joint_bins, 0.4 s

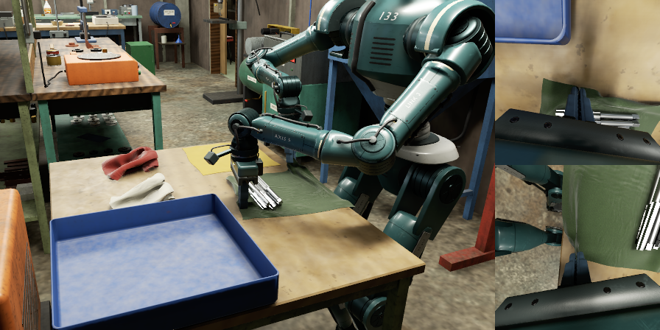R joints 49 51 -85 135 54 -79 -27, 259 -126 47, -1 17 -99, 94 34 5, 2. L joints 47 9 -60 76 44 -96 41, 477 30 13, 0 0 -100, -20 -98 0, 2. Torso joints 433. Base. Camera 873 958 518, -37 -85 -37, -92 40 2

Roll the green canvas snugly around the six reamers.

128 128 128 128 128 128 128 0 128 128 128 128 128 128 128 9 128 128 128 128
